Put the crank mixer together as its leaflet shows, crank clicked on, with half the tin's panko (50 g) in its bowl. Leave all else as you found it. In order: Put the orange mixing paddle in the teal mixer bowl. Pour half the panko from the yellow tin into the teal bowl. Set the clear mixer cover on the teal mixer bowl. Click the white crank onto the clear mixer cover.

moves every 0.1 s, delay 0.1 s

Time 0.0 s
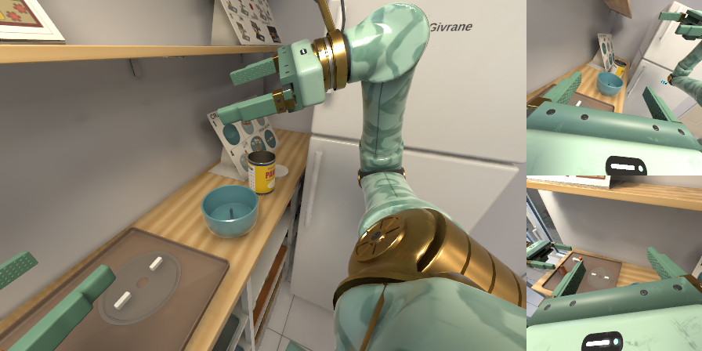C532 R486513330405529511503475597110e567560345 L446549283523508597597488478110e406590181 E445533

hold
R501498499 L501498500e497494498
R501493499e504493498 L501493499e491481494
R501487499e507487497 L501487499e489469490
R502482498e508481496 L501482499e491462489
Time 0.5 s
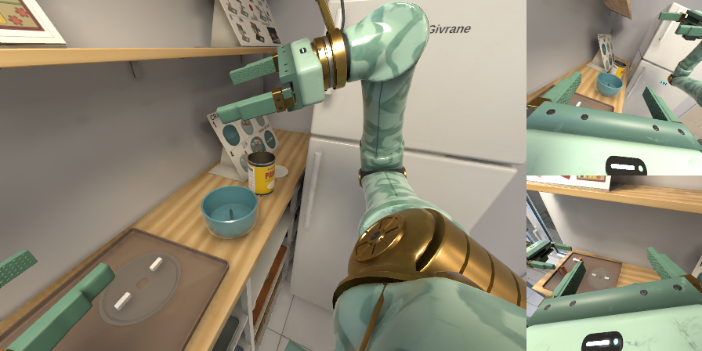C532 R486513330405529511503475597110e567560345 L446549283523508597597488478110e403588180 E445533

R502477498e508477496 L502478499500500501500e492458489
R501474499e509472496 L501474499e493456491
R500473500e509471496 L500473499e494457492
R500475500e508474496 L500475499e496461493
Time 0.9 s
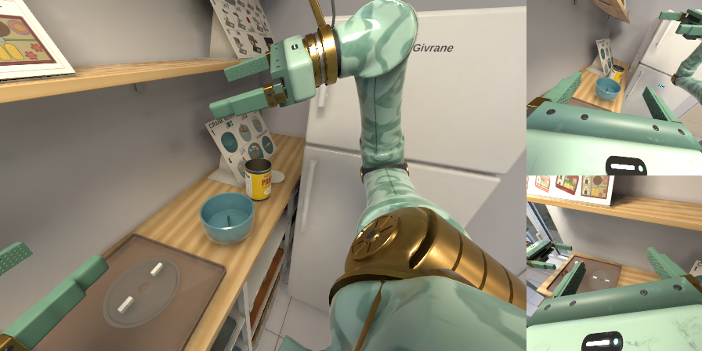C532 R483511332405529510503475597110e568556346 L442547286523508597597489478110e396576178 E445533

R500479500e506479496 L500479499e499467493
R500480500e505480496 L500480500e500469493
R500477500e506477496 L501478500e500467494
R500477499e506476496 L501477500e500466494
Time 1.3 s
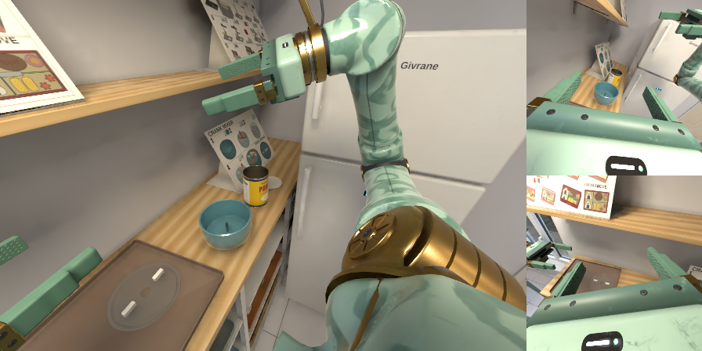C532 R480511334405529510503475597110e568557346 L440547287523508597597489478110e393573178 E445533

R501478499e505477497 L500478500e500467494
R500479500e505478497 L500479500e501469494
R500478500e505477497 L500478500e500468495
R500478500e505478497 L500479499e500469495
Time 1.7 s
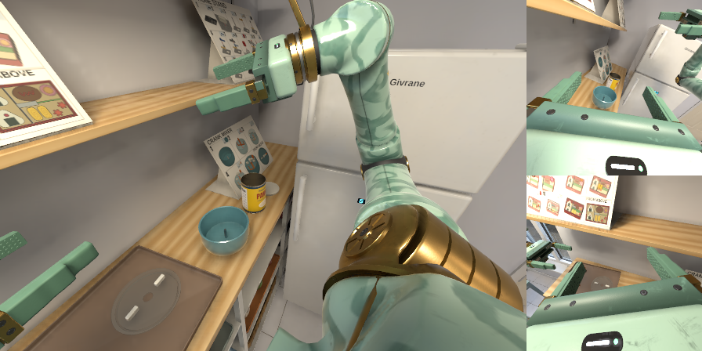C532 R478512336405529510503475597110e568556347 L437548289523508597597489478110e391569177 E445533

R500479500e505478497 L500479499e500469495
R500479500e505477497 L500479500e500468496
R500478500e504476498 L500478500e500467496
R499479500e504478498 L500479500e500468496
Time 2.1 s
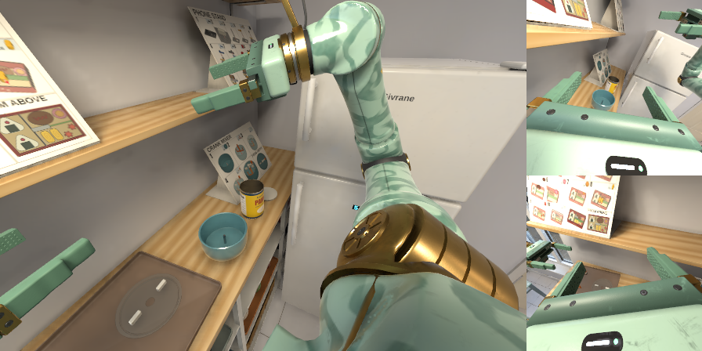C532 R476512337405529510503474597110e568555347 L435548291523508597597489478110e389564177 E445533

R499482500e502482498 L500483500e501470496
R500488500e501489498 L500488500e501476496
R500494500 L499494500e500483497
Le499491498
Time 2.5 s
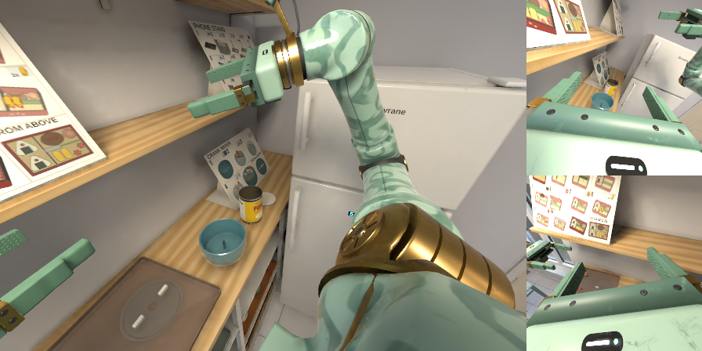C532 R474514338405529510503474597110e567556347 L434550292523508597597489478110e388559176 E445533

hold
L500498500500501500500
hold
L501499499
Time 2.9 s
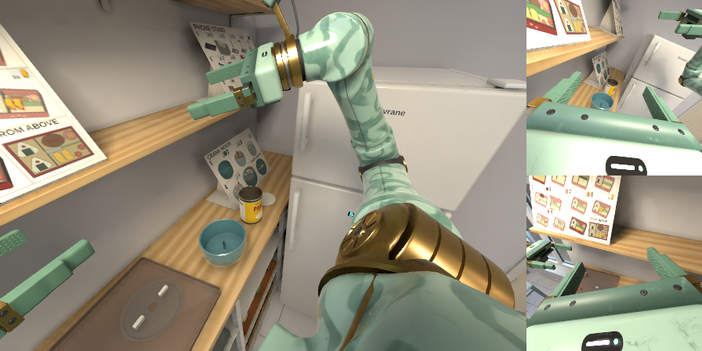C532 R474514338405529510503474597110e567556347 L433550292523508597597489478110e388558176 E445533

E506501
E523504
E550509
E581514
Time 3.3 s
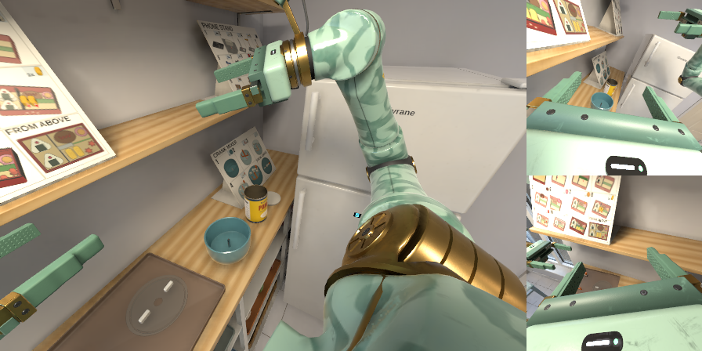C533 R483514340406529518511474596110e577555341 L439550297532508595595489469110e384557185 E450533

E610519
E634522
E651525
E660527
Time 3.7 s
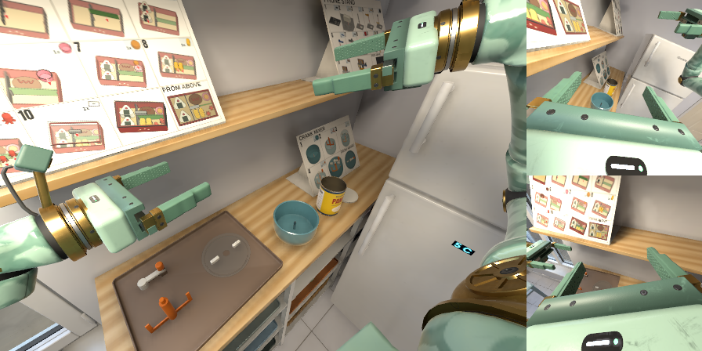C538 R543512334428529563558474577110e624553287 L483548320575508566566489426110e378555251 E481539

E663528
E657527
E643524
E621521
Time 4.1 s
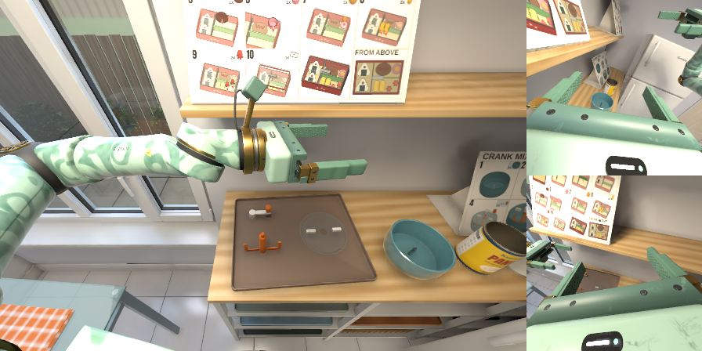C545 R601509284485529594594474523110e633551197 L545545311600508503504489401110e421553325 E520545

E593516
E561511
hold
hold
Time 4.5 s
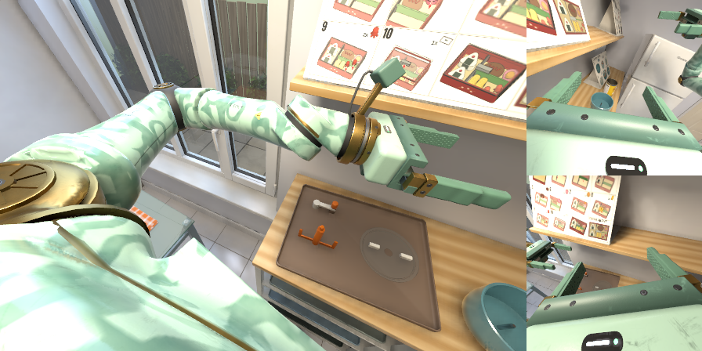C548 R613508250517529594596474491110e615550156 L569544293595508470471489405110e456551347 E539549

hold
hold
hold
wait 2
L496515504499496506495
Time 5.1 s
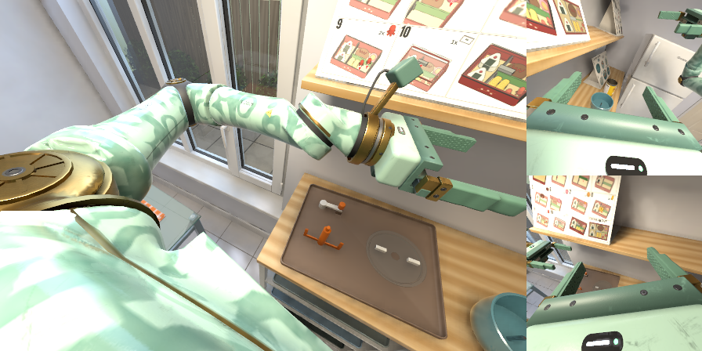C548 R613508248518529594596474489110e614550154 L570544292595508469470489405110e458551347 E540549

L492530508499492513489
L489535510499491515500
L489535509500491515495
L489536509500491515500
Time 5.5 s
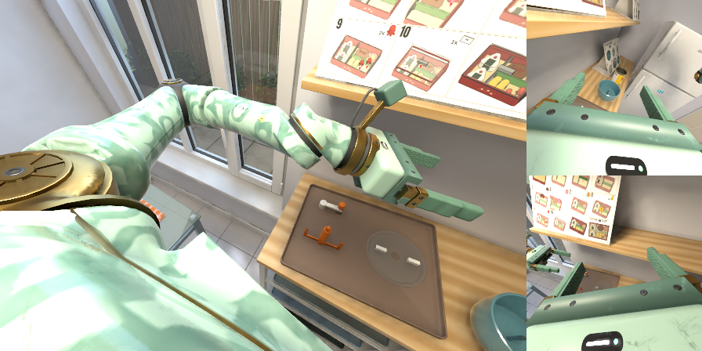C548 R613508248518529594596474489110e614550154 L566558296594527481485483403094e455552347 E540549

L489535509499491515495
L489535510499491515500
L489535509499491516495
L488535509500491516500
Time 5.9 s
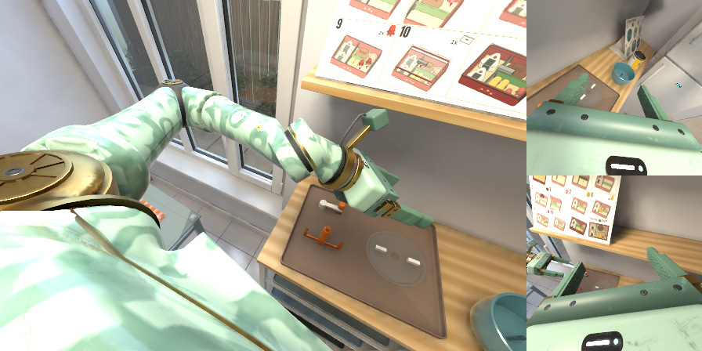C548 R613508248518529594596474489110e614550154 L561574300588547492503480402084e455552347 E540549

L488535509500491515495
L488535509499491515500
L488534508499491515494
L488534509500491515500
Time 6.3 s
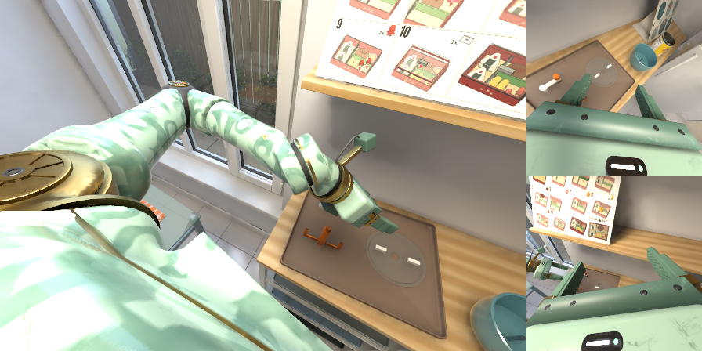C548 R613508248518529594596474489110e614550154 L556589304575566503520481404073e458553347 E540549

L487534509500491515495
L487534508499492515500
L486534509499491516495
L486534508499491516500
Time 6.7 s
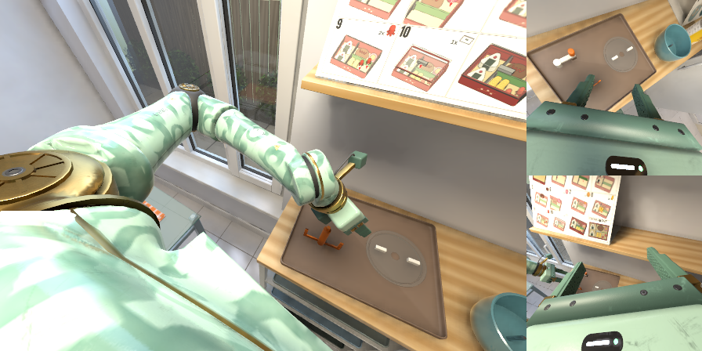C548 R613508248518529594596474489110e614550154 L551602308560579510534486407063e461554347 E540549

L486533508499491515495
L486533508499491515500
L486532508500491514497
L489526506500493512500
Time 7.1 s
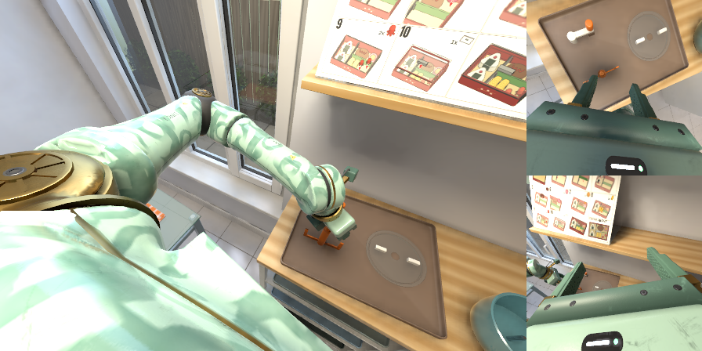C548 R613508248518529594596474489110e614550154 L545617311539591516549494413055e466556346 E540549

L492518504500495509500
L496509502
hold
L499500500500500501500
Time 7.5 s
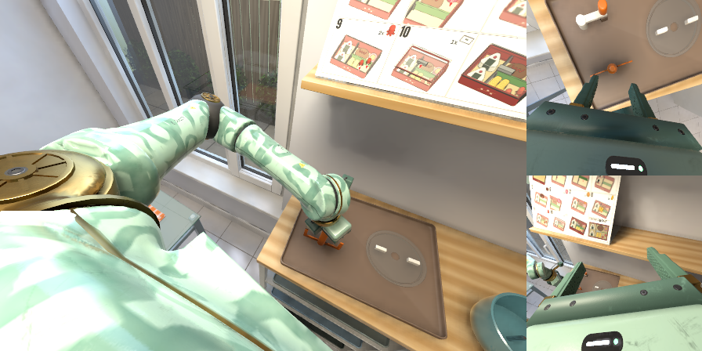C548 R613508248518529594596474489110e614549154 L542624313528594518555500416055e469557344 E540549

hold
hold
L505512506
L509524512500500499500
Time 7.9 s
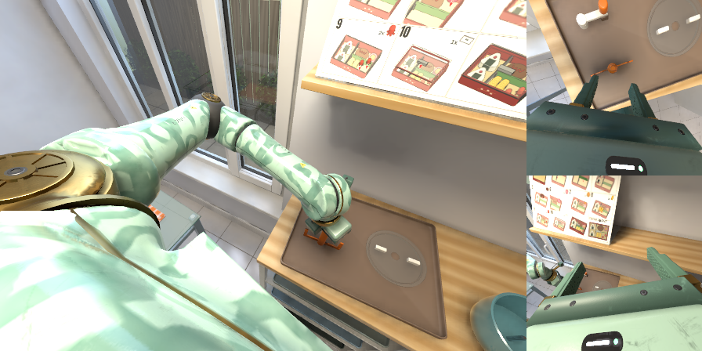C548 R613508248518529594596474489110e614550155 L543626314527595518555500416055e470558344 E540549

L509528512
L508526509
L507524505
L506521503
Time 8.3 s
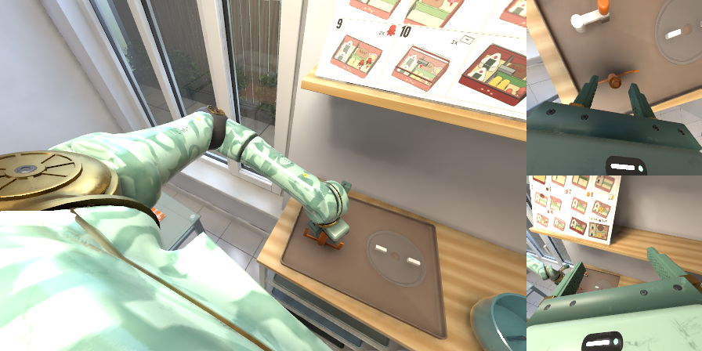C548 R613508248518529594596474489110e614549154 L546638318527595517555500416055e471565342 E540549

L505516503
L503513503
L502507502
hold
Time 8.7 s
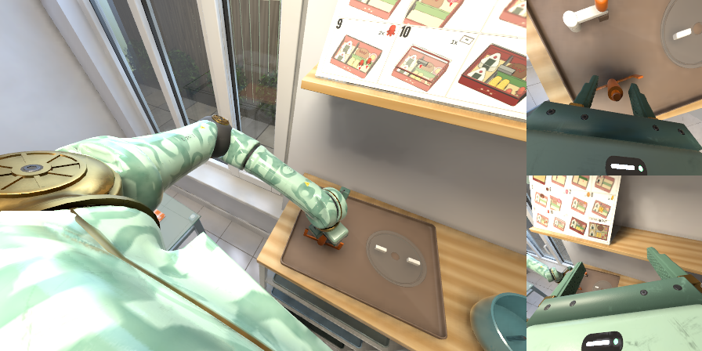C548 R613508248518529594596474489110e614549154 L548644319527595518555500416055e472568340 E540549

hold
L500499499500501500460
L500499500500501500460
L499500500500500500460
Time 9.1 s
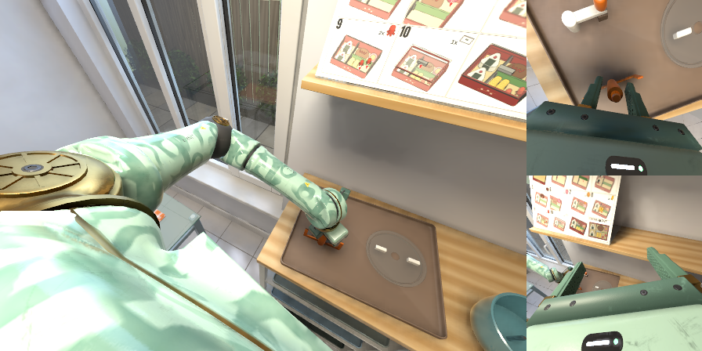C548 R613508248518529594596474489110e614550154 L548644319528595517554500416021e472568340 E540549

L499500500
hold
hold
L500484500
L499467500
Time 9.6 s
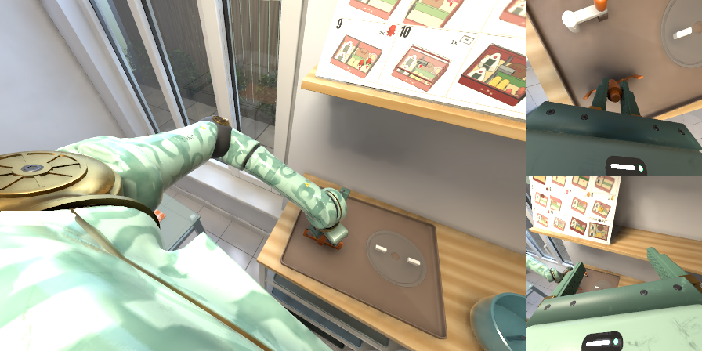C548 R613508248518529594596474489110e614550154 L548643319527595517554500416021e472568340 E540549

L495460497
L490460495
L486459492
L484462490
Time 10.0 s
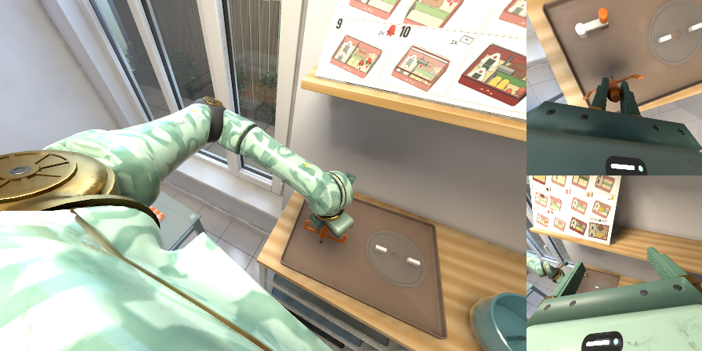C548 R613508248518529594596474489110e614550154 L544624317528594518554500416021e469557345 E540549

L490476493
hold
L500499500
hold
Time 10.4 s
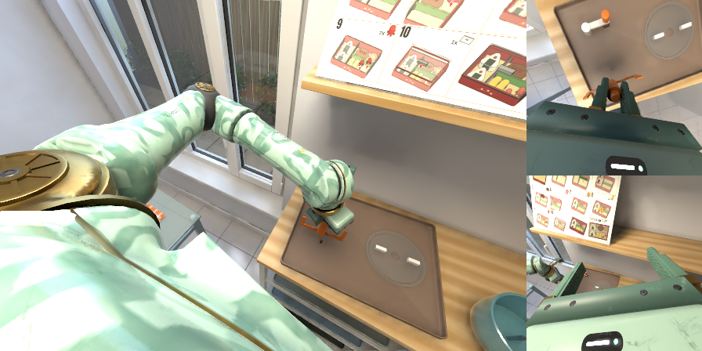C548 R613508248518529594596474489110e614550154 L542618315528595518554500416021e468553346 E540549

Le498506499
Le494518497
Le492529493
L500500500500499500500e492533490
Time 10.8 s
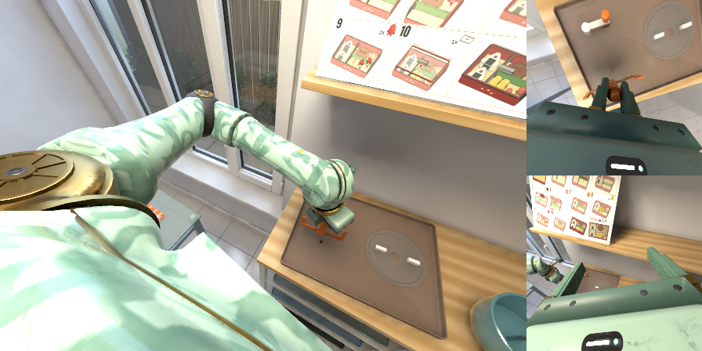C548 R613508248518529594596474490110e614549154 L542617315527595517554500416021e466560344 E540549

Le492534488
L499500499e493534486
L499500499e494533484
Le495533482
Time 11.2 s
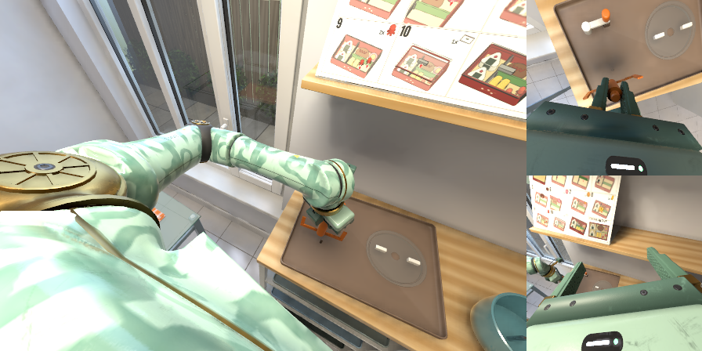C548 R613508248518529594596474490110e614549154 L542617315527595517554500416021e464571340 E540549

L499500500500500500500e497529482
Le498517489
L500500500
hold
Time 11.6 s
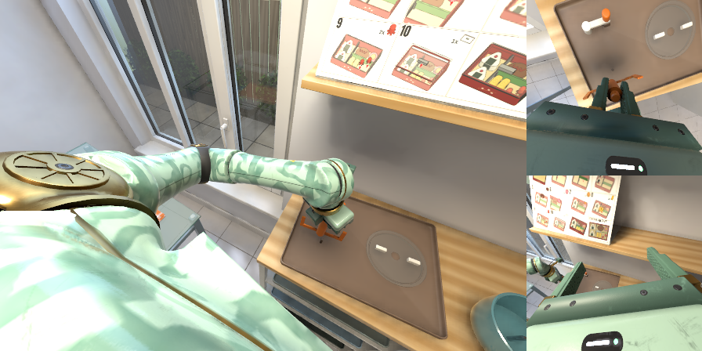C548 R613508248518529594596474489110e614549154 L542617315527595517554500416021e462582334 E540549

hold
hold
B500499498
B500494492
B500487483
